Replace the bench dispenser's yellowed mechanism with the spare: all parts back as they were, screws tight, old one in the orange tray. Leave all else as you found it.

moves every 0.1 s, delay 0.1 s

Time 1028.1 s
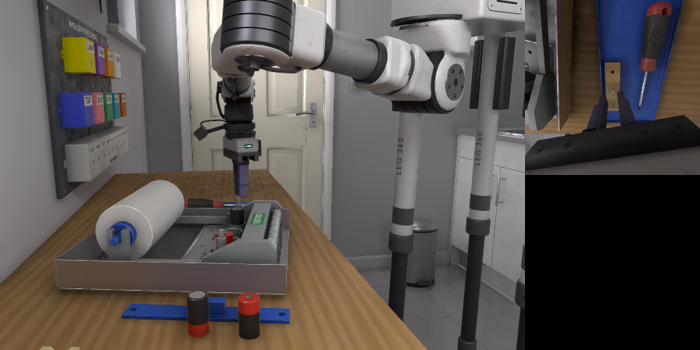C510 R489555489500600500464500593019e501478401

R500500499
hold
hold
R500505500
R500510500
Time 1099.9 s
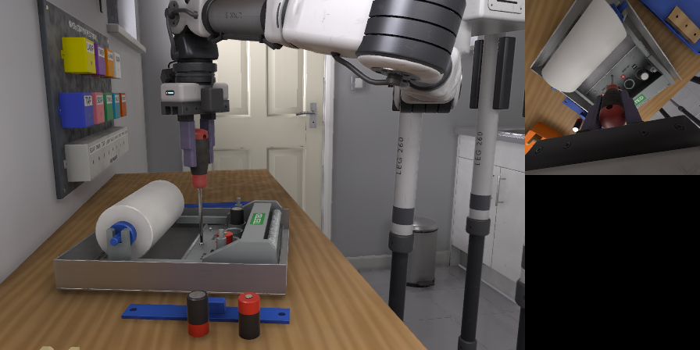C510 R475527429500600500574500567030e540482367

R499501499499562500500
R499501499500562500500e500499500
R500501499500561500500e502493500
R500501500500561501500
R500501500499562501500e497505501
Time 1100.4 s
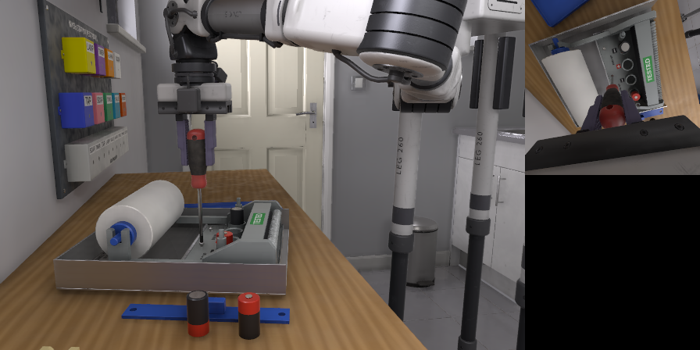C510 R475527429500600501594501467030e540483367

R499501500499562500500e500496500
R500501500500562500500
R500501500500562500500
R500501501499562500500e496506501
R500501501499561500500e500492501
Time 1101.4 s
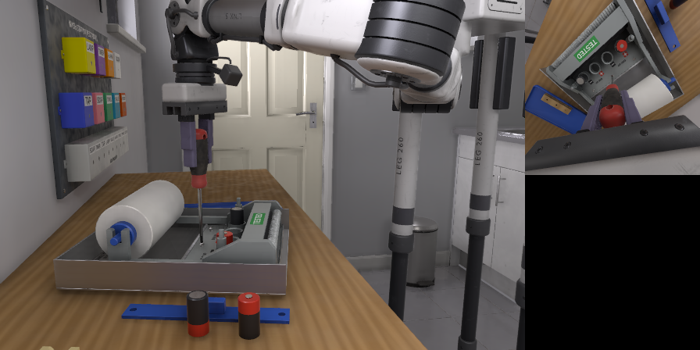C510 R475527429499600501451500413030e539484367

hold
R500500499500498499500
R501495499500486499500
R501490499499471499500
R500491499499456499500
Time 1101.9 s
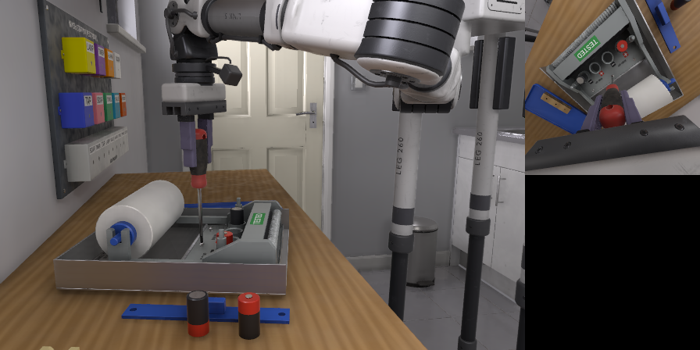C510 R475526429500600501461500408030e539481367

R499496500500446500500
R500500499500441500500
R500500499500440500500
R501500499500440499500
R500500499500440500500
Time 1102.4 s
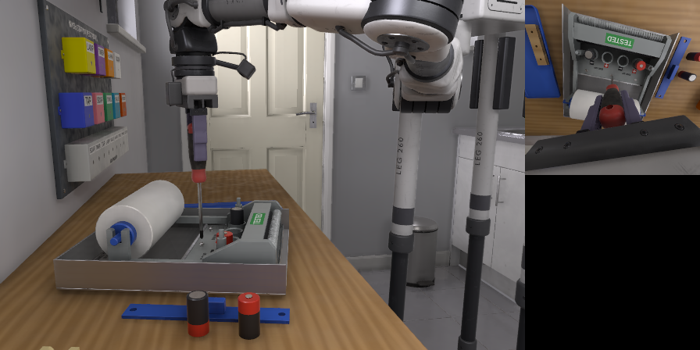C510 R475524429500600500554500416030e542473368

R500501499500440500500
R501501500500441500500
R501500500500440499500
R501500500500440499500e502492502
R501500500500440500500e502495501
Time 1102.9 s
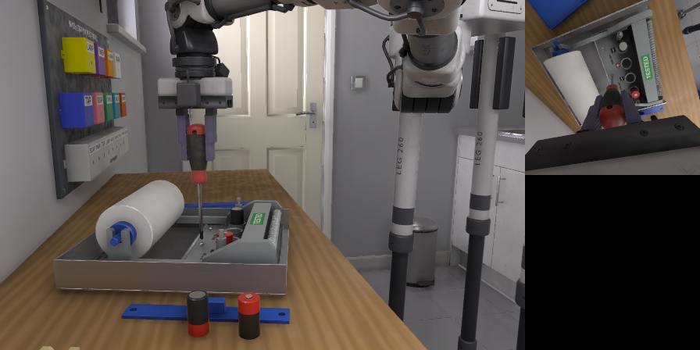C510 R475525428500600500600500505030e544465370

R501501501500440500500e499504499
R500500501500440500500e500500500
R500500501500440500500e498504500
R500500501499440499500e499500500
R500500501500440499500
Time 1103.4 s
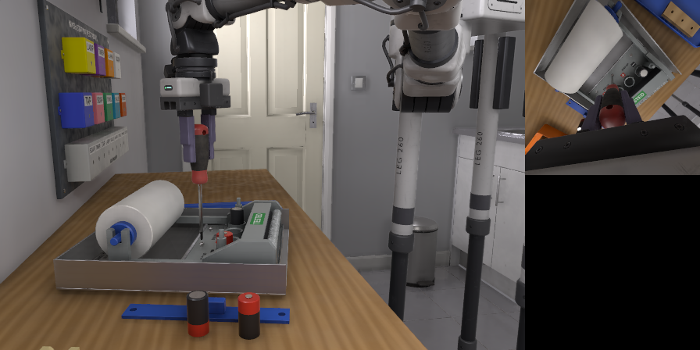C510 R476525429500600500545500589030e544466369

R500500501500440500500e499499501
R500500501499440500500e499499501
R500501501499440499500e497504500
R499501501500440499500e499499501
R499500501500440500500e499501500
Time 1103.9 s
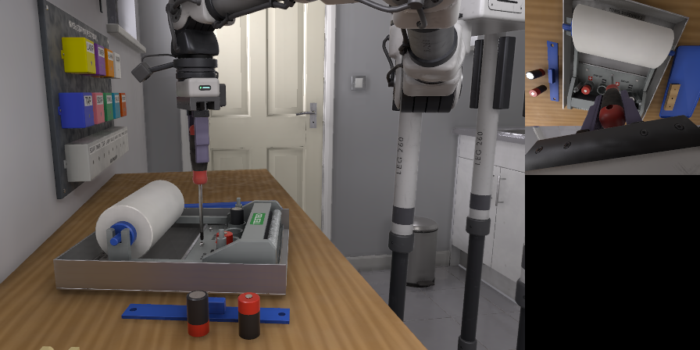C510 R476525429500600500445500583030e543465370

R499500500499444500500e498502500
R499500500500464500500
R499500500500485500500
hold
hold
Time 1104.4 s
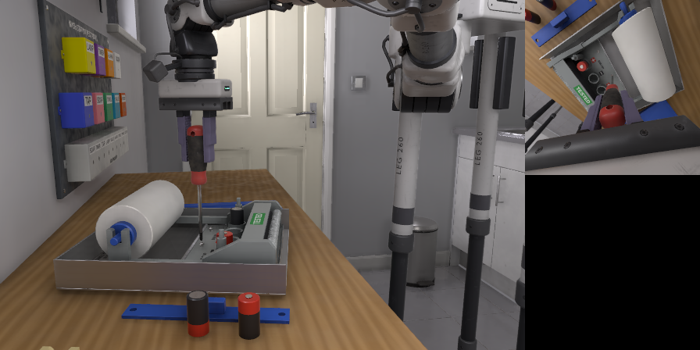C510 R475525429500600500406500534030e543465370

R501504501
R501507501500502500500
R501505501500511500500
R501502500500524500500
R501501499501541500500
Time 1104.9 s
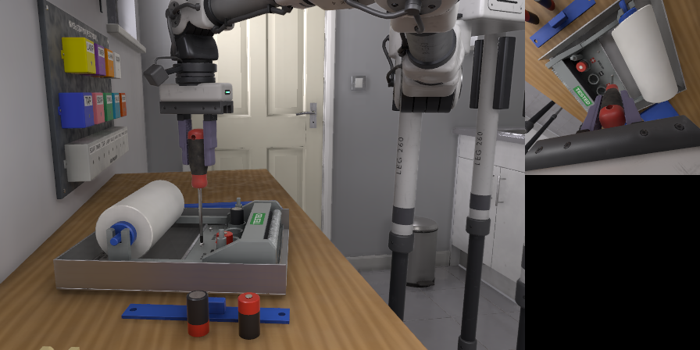C510 R475527430500600500410500543031e542467369

R500501499501554500500
R500501499500560500500e495522496
R500501499500562500500
R500501499500562500500
R500501499500562500500
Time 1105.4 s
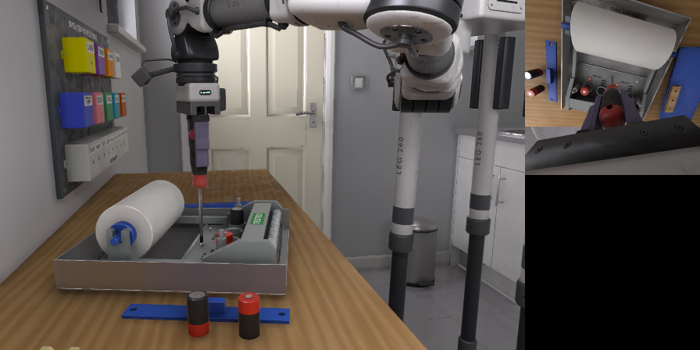C510 R475527429500600500483500599030e541476368

R500501499500562500500
R500501499501562500500
R500501499501562500500
R499501499500562500500e499506499
R499501499500562500500e500499500
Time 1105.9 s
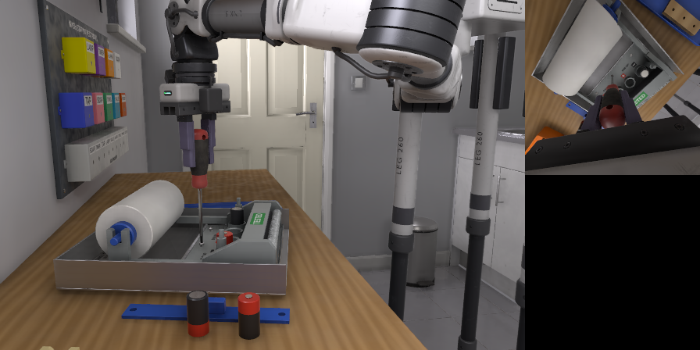C510 R475527429500600500579500561030e539483367

R499501499500562500500
R499501500500561501500
R499501500500561501500e501497500
R499501500500561500500
R499501500500562500500e499502500
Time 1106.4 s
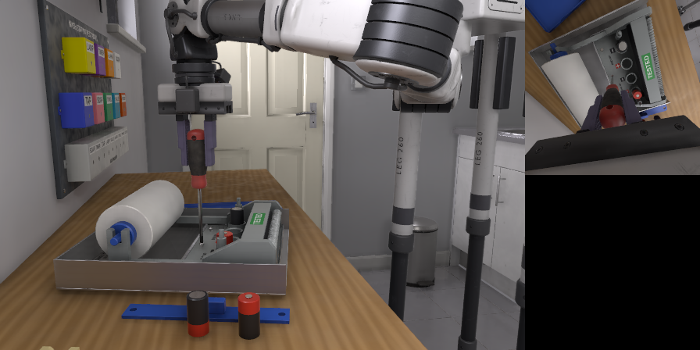C510 R475527429500600500591500459030e539482367

R499501500500562500500e498505500
R500501500500562500500e501495500
R500501501500561501500
R500501501500561501500
R500501500500562500500
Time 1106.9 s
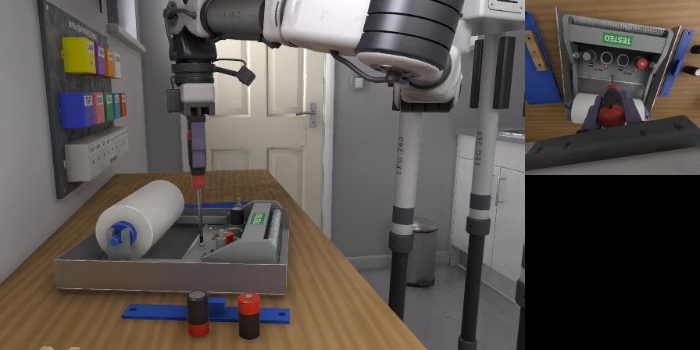C510 R475527429500600500507500400030e539484367

R500501500500558500500
R500501500500538500500
hold
hold
R500501500500500500500
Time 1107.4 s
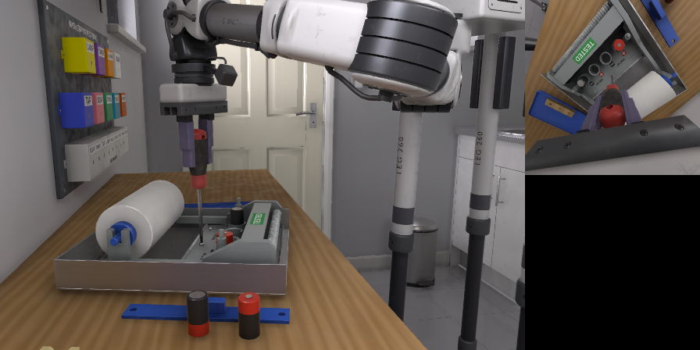C510 R475527429500600500444500417030e538487367

hold
hold
R500495500500485500500
R500490499500470500500
R500491499500455500500
R500496499500446499500
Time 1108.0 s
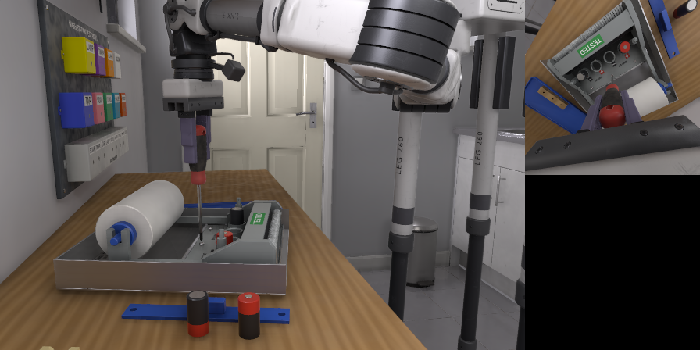C510 R475525429500600500476500403030e538484367

R500500499500441499500
R500500499499440499500
R500500499500441500500
R500500499500441500500
R501501499500440500500
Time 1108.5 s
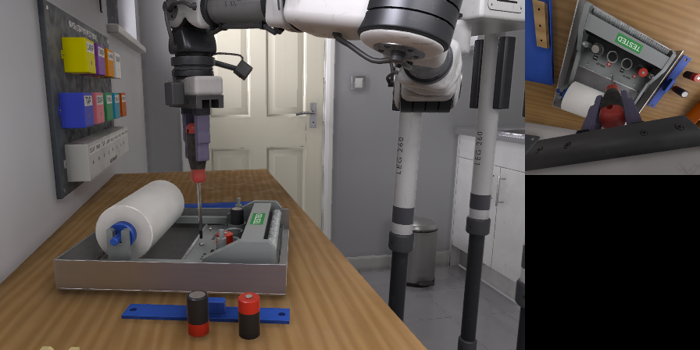C510 R475525428500600500572500430030e541476368

R501500500500440499500
R501500500500440499500e506477504
R501500500500440500500
R501500500499440500500
R501501500500440500500e502492502
